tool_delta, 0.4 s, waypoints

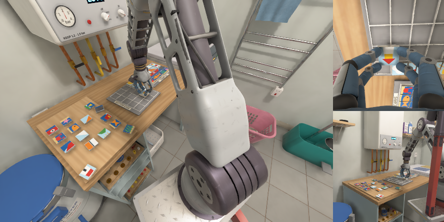R -136 477 587, 0 100 0, -85 0 52, 28, tips 18 -20 147, 18 24 146, -18 24 146, -18 -23 146. Base. Camera 1345, 0 75 66, 100 0 0

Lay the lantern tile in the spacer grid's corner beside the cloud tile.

R438482515499499499485t500512496i500483495m500482494r500517494 B500500500
